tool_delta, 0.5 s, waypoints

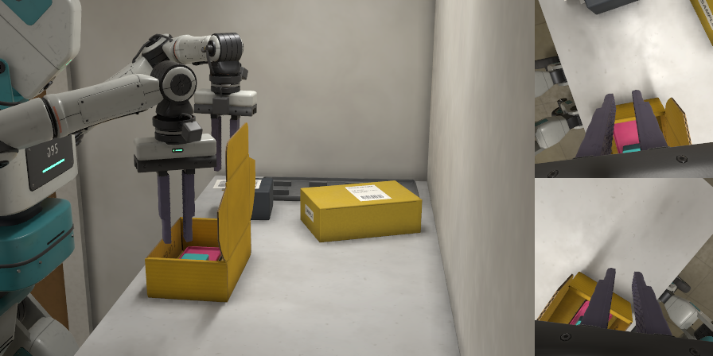R -158 440 1184, -2 100 0, -95 -2 -30, 24. L -98 433 1592, -3 100 0, 97 3 -23, 24. Base. Camera 1411, 0 28 96, 100 1 0

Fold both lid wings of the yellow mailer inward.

R514443475499500553500 L518565481500501492500
